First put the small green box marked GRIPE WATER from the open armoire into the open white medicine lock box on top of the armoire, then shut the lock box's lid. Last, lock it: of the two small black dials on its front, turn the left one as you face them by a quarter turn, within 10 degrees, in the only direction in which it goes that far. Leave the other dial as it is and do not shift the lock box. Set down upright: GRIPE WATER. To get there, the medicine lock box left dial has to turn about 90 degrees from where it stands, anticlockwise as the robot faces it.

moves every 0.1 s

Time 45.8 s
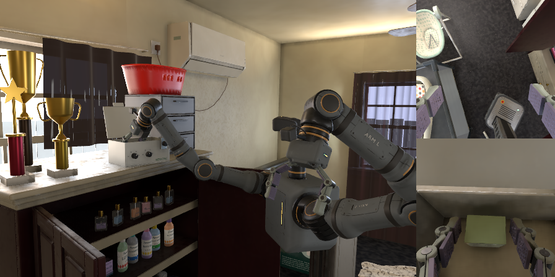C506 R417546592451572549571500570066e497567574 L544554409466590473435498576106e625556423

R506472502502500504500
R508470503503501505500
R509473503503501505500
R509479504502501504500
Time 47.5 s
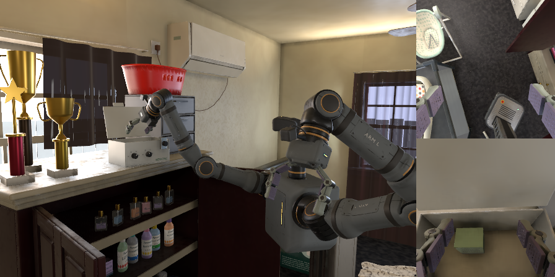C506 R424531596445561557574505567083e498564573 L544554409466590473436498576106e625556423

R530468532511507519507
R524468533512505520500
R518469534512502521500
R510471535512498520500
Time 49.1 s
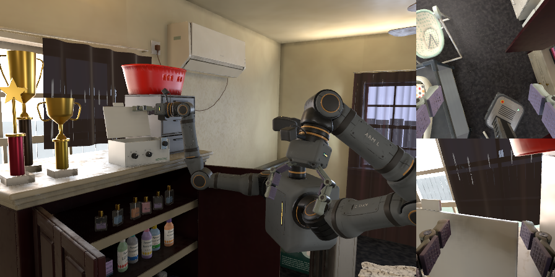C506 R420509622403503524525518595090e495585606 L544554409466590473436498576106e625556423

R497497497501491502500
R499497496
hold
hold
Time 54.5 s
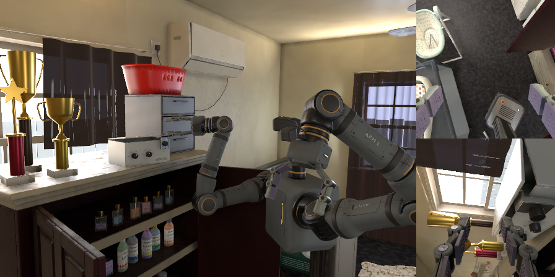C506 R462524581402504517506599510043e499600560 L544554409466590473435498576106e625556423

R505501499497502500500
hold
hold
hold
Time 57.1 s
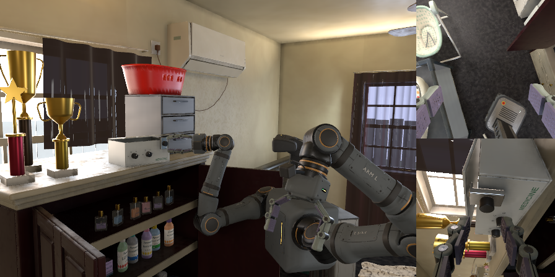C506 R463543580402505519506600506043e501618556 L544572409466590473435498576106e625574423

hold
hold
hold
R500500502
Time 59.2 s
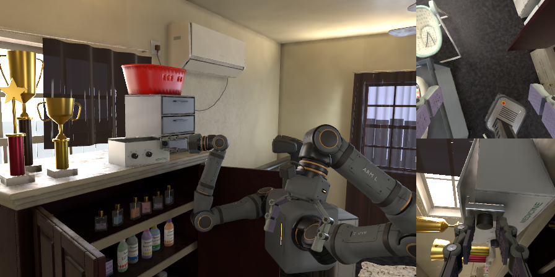C506 R458544585402505518506600506029e497619569 L544572409466590473435498576106e625575423

hold
R502500502
R504500500
R506500497
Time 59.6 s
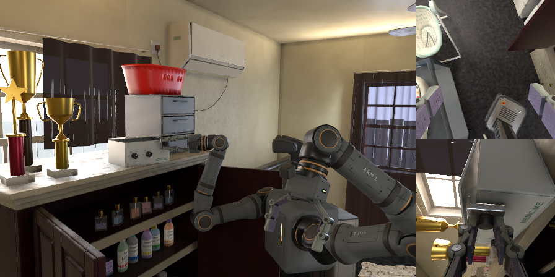C506 R458543585402505518506600506021e497619569 L544572409466590473435498576106e625575423

R508500495
R509500494
R508500496
R505500498499500500513
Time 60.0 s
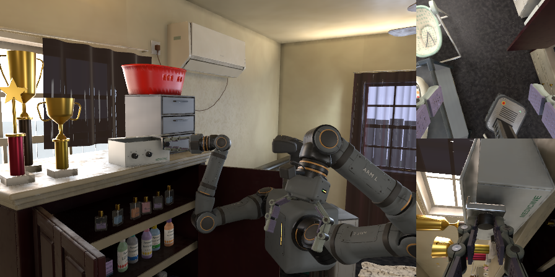C506 R460543583402505519506600507021e498619564 L544572409466590473435498576106e625575423

hold
hold
hold
R502500502500500500500
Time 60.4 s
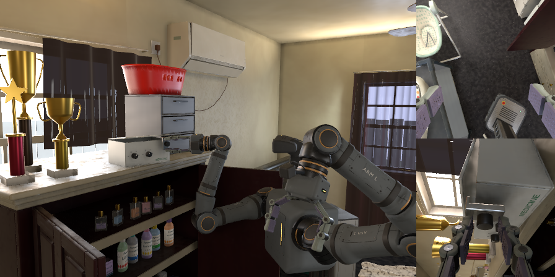C506 R461544583402505519506600506034e499619563 L544572409466590473435498576106e625574423

hold
hold
R501499502
R501499502
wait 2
R505499500
R508499499
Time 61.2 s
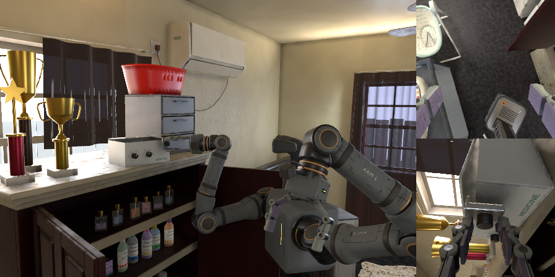C506 R461544583402505519506600506034e499619563 L544572409466590473435498576106e625575423

R514499497
R517498496
R517497494499500500500
R514495493497500501500
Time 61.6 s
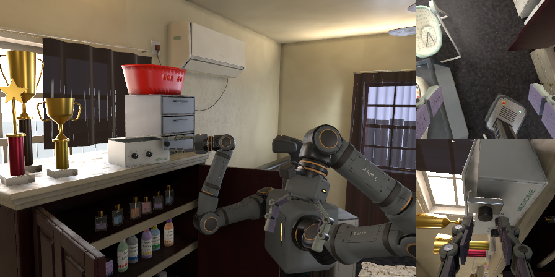C506 R465543581402505518506600506034e501617557 L544572409466590473435498576106e625575423

R507492492495499501500
R501489492493499502496
R495486492492499501500
R490484493491500501493
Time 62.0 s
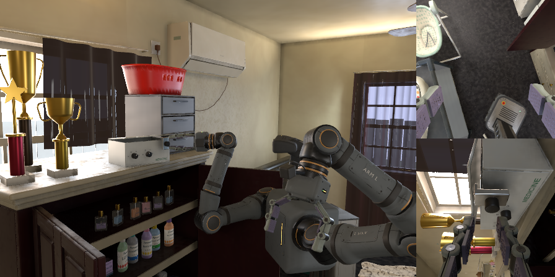C506 R465540578402505517505600499027e502615553 L544572409466590473435498576106e625574423

R487483494490500501500
R485482496489501501496
R483482499489502501500
R480481502489503500495
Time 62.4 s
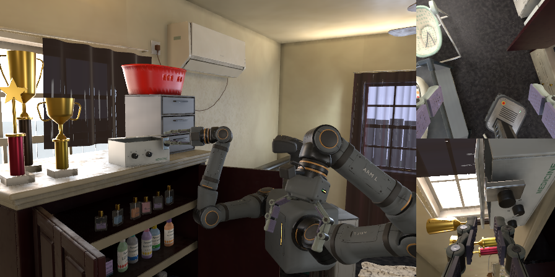C506 R461536576402506518505599490023e501610554 L544572409466590473435498576106e625575423

R475479506489505499500
R471477510488507499500
R470477513488508499500
R471480515488508499500
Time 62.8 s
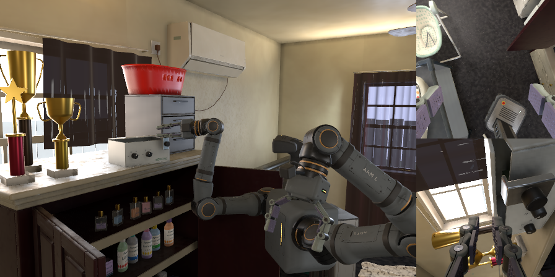C506 R451529578404511524505597476018e498603560 L544572409465590473436498576106e625575423

R476484514490507499500
R480488512491505499500
R484493511493504499497
R486496510494503499500
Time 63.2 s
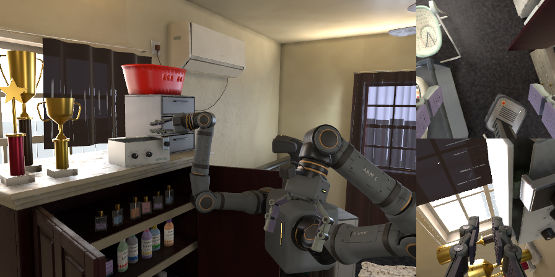C506 R445525581405515528505594467018e497597564 L544572409465590473436498576106e625575423

R488502509495503499500
R491505508
R495510506497502500500
R498512504
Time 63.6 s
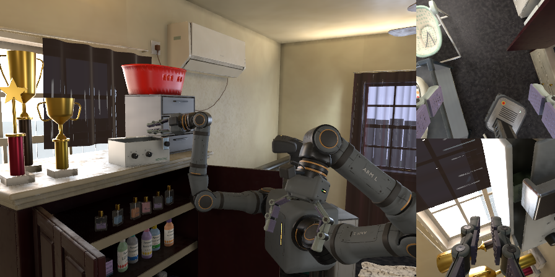C506 R442526582406517530505593463015e497597566 L544572409466590473436498576106e625575423

R500514503
R501514502
R502512502500500500500
R501510502
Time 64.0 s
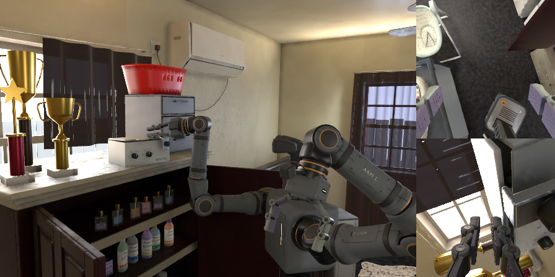C506 R442531583406517530505593462015e496602566 L544572409466590473435498576106e625575423

R501506502
hold
hold
hold
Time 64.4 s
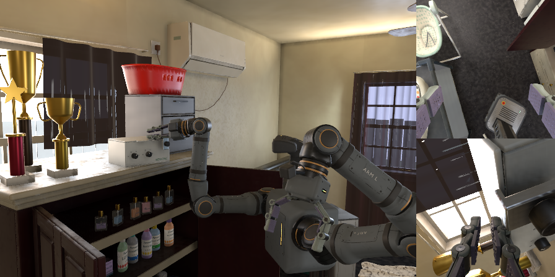C506 R441532583406517530505593463015e496603566 L544572409466590473435498576106e625575423

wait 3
R501500503
hold
hold
R501498503
R502495502 L501499502
R504491501
R507489499501500501500
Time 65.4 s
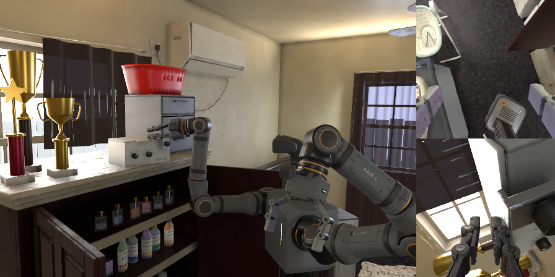C506 R441532583406517530505593463015e496602566 L544572409466590473435498576106e625575423

R512490496
R518494492503500503494
R524500489504498504500
R529508487505496505500
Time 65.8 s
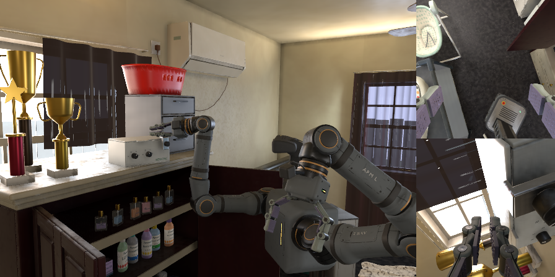C506 R446529580406515530503594465007e498602562 L544572409466590473435498576106e625575423

R534516487506493507500
R537522487507490508500
R536525491508488509500
R533524495509489509500
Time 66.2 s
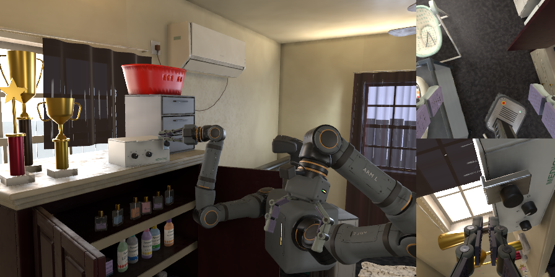C506 R456535576403505522498596472008e501612554 L544572409466590473435498576106e625575423

R527521500510491508500
R522518504510493507500
R517516507510495507500
R513513509509496506500
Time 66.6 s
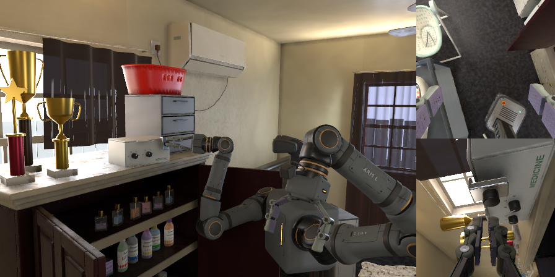C506 R463541576401495514492598481008e504621552 L544572409466590473435498576106e625574423

R507510511507497505500
R501506513505498503500
R496504514503499502500
R493501514
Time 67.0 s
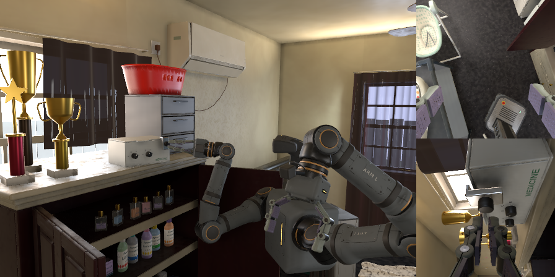C506 R464543578401490511488598487008e502627560 L544573409466590473436498576106e625575423

R492501513
R492500512500500500500
R494500510
R495500509
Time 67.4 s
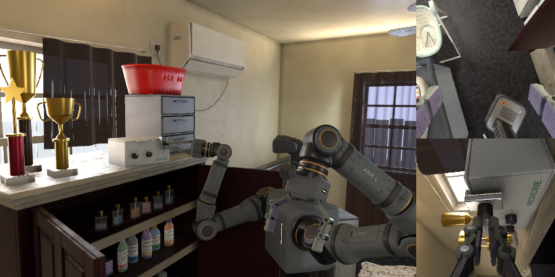C506 R461544582401489511488598488008e499629570 L544572409465590473436498576106e625575423

hold
hold
hold
hold
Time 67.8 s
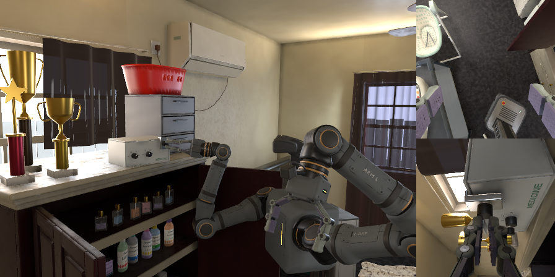C506 R461544582401489510488598488008e498629574 L544573409465590473435498576106e625575423

hold
R502499502
R503500498
R502502490502500497500
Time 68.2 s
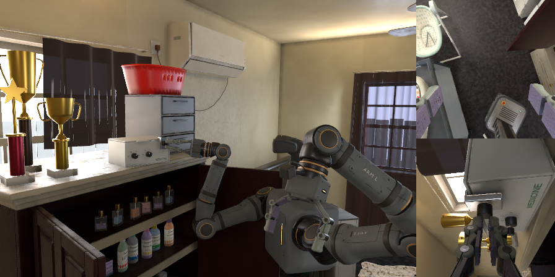C506 R461544582401489511488598488008e498629573 L544572409466590473435498576106e625574423

R498505481504499493518
R488508474507499488500
R476511470510498484532
R466514471512499482500
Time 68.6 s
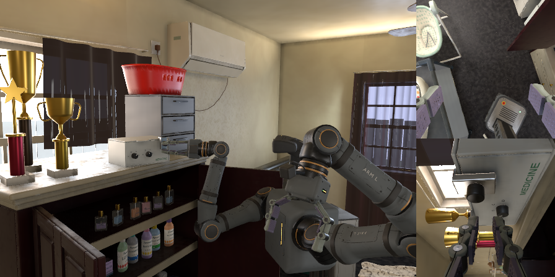C506 R457547574400500509500600495025e502626560 L544573409466590473435498576106e625575423

R459515474514500482523
R457515478514501483500
R458513481514503486500
R461510483514507491500
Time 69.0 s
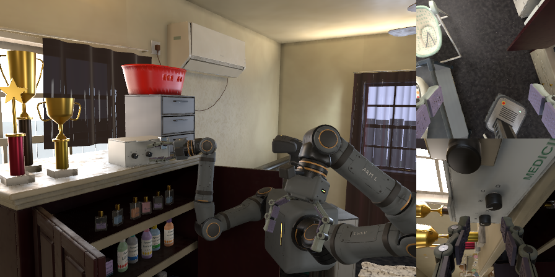C506 R443551567402516512517598509042e503623555 L544572409466590473435498576106e625575423

R466507483513510495500
R472505486511510499500
R478504489508509501500
R483503495
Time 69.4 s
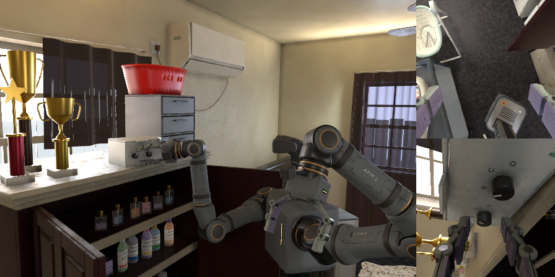C506 R435553562404516523521596519042e506622549 L544573409465590473435498576106e625575423

R487502499502503502500
R492501502
R496500503
hold
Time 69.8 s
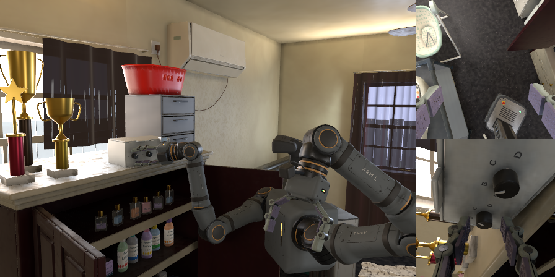C506 R432554562404515525520596519042e507623548 L544572409466590473435498576106e625575423

hold
hold
hold
R499499503
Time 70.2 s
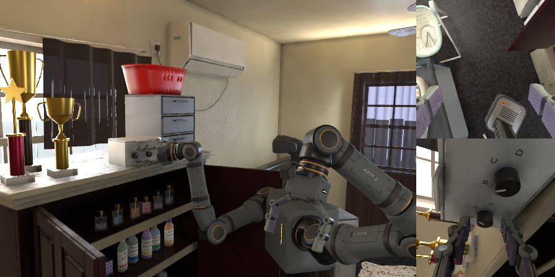C506 R432553562404515525520596519042e507623549 L544573409466590473436498576106e625575423

R498499504500500500472
R498499504
hold
hold
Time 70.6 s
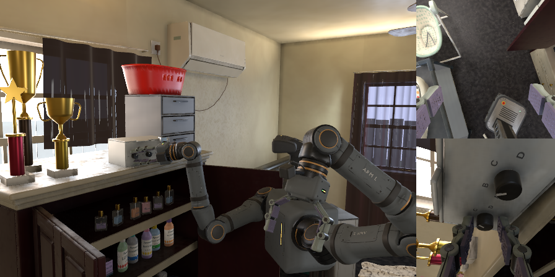C506 R431553562404515525520596519033e506623549 L544572409466590473435498576106e625575423

hold
hold
hold
hold
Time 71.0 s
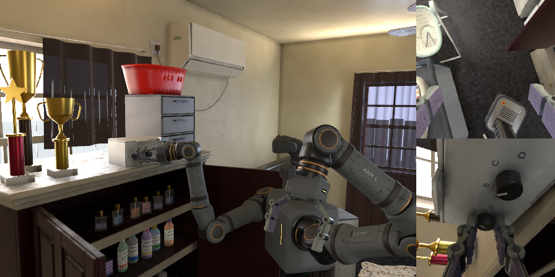C506 R431553562404515525520596519022e506623549 L544572409466590473436498576106e625575423

hold
R501500501502500498500
R502500501505500495500
R502499501509500491500
R501499501513500487500
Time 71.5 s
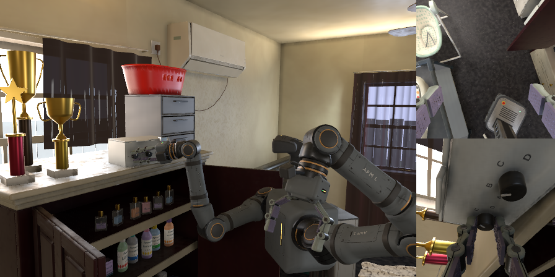C506 R431553562405518526525594524022e506622550 L544572409466590473435498576106e625575423

R501499501515500484500
R501499501517500482500
R501499501518500481500
R501499501518500481500
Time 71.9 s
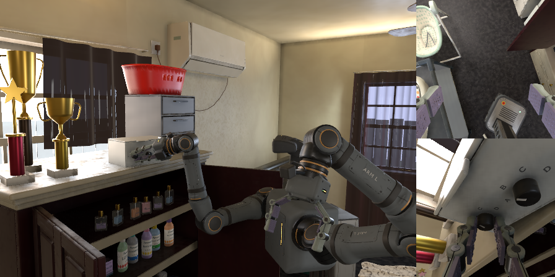C506 R430553562409529530539584538022e504615551 L544572409465590473435498576106e625575423

R501499501518500481500
R501499501518500481500
R501499501518500481500
R501499501518500481500
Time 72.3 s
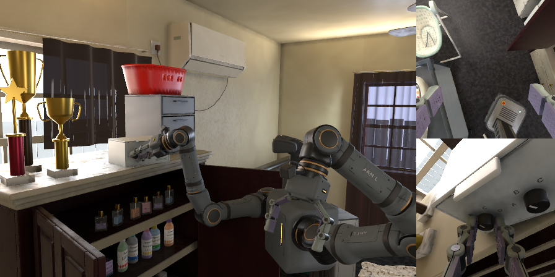C506 R430553562417541538556563554022e502607551 L544572409465590473435498576106e625575423

R501499501517500481500
R501499501517499481500
R501499501517499481500
R501499501518499481500
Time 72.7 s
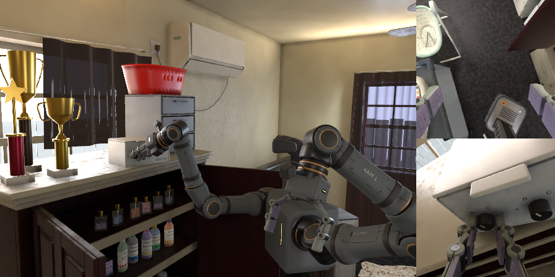C506 R430553562426549546566540564022e502599552 L544572409466590473435498576106e625575423

R501499501518499482500
R501499501518499482500
R501499501518499482500
R501499500518499481500
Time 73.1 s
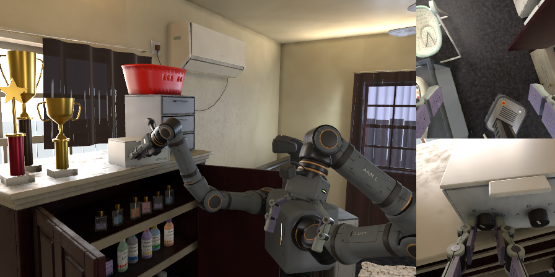C506 R430553562436552556571514569022e503593552 L544572409466590473435498576106e625575423

R501499500518499481500
R501500500517500481500
R501500500516500482500
R501500500515500483500
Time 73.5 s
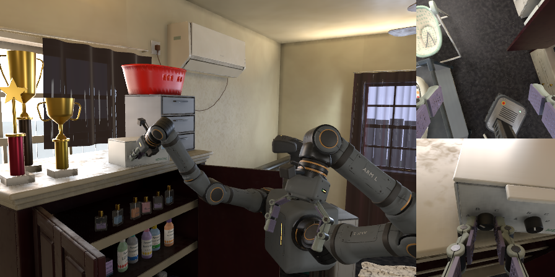C506 R430553562445553565572490569022e505585552 L544572409466590473435498576106e625575423

R501500501513499486500
R501500501510499490500
R502500501506499494500
hold
